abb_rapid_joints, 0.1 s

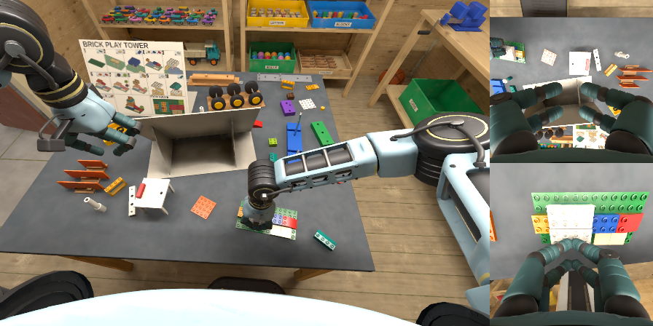R joints 82 18 -115 108 -102 66 11, 319 -15 869, -8 1 -100, -13 -99 0, 0, tips 18 -5 131, 19 7 131, -19 7 131, -19 -6 131. L joints 80 78 -61 128 -80 104 142, 363 289 1132, 1 -2 -100, -2 100 -2, 21, tips 19 19 109, 19 -19 109, -19 -19 109, -19 19 109. Torso joints 779. Base. Head 4 56. Camera 124 7 1467, 56 4 -83, 7 -100 0
T_ROB_R: MoveAbsJ [82.0,17.8,-115.3,108.3,-102.5,65.7,11.3], vmax, fine, tool0;
T_ROB_R: g_MoveTo 0.0;
T_ROB_R: Set_thumb [18.4,-5.5,131.2];
T_ROB_R: Set_index [18.6,6.5,131.3];
T_ROB_R: Set_middle [-18.6,6.5,130.8];
T_ROB_R: Set_ring [-18.6,-5.8,130.8];
T_ROB_L: MoveAbsJ [79.5,78.5,-61.2,128.1,-79.7,104.3,141.9], vmax, fine, tool0;
T_ROB_L: g_MoveTo 21.0;
T_ROB_L: Set_thumb [18.7,18.6,109.2];
T_ROB_L: Set_index [18.6,-18.6,109.1];
T_ROB_L: Set_middle [-18.6,-19.0,108.8];
T_ROB_L: Set_ring [-18.6,18.7,108.9];
Set_torso [778.7];
Set_base [0.0,0.0,0.0];
Set_head [4.1,56.0];

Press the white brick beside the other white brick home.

T_ROB_R: MoveAbsJ [80.8,17.3,-116.0,106.8,-103.3,64.8,10.9], vmax, fine, tool0;
T_ROB_R: Set_thumb [18.4,0.2,128.6];
T_ROB_R: Set_index [18.6,-2.0,127.3];
T_ROB_R: Set_middle [-18.6,-1.2,127.5];
T_ROB_R: Set_ring [-18.6,2.0,127.6];
T_ROB_L: MoveAbsJ [79.5,78.3,-61.2,127.8,-79.8,104.4,141.8], vmax, fine, tool0;
T_ROB_L: g_MoveTo 21.3;
T_ROB_L: Set_thumb [18.7,18.7,109.3];
T_ROB_L: Set_index [18.6,-18.9,108.7];
T_ROB_L: Set_middle [-18.6,-19.2,108.9];
T_ROB_L: Set_ring [-18.6,18.7,108.6];
Set_base [0.1,0.0,0.0];
